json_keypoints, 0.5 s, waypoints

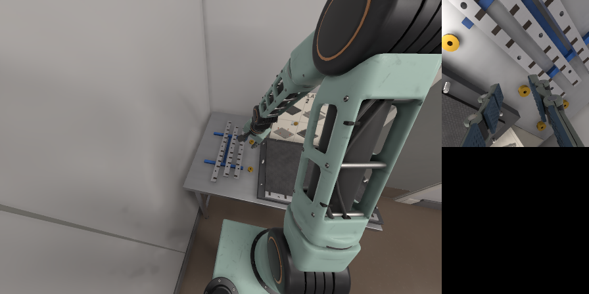R 501 107 131, 34 7 -94, 47 85 23, 42. Base. Head 12 52. Camera -7 151 715, 60 13 -79, 21 -98 0
{"arm": {"points": [460.3, 98.8, 243.3, 486.7, 80.5, 123.6, 515.6, 133.3, 137.9]}, "base": [0.0, 0.0, 0.000], "head": [0.210, 0.908]}

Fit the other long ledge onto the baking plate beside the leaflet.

{"arm": {"points": [521.0, 243.7, 218.8, 519.3, 212.4, 98.9, 521.6, 274.3, 98.7]}, "base": [0.0, -0.2, 0.000]}
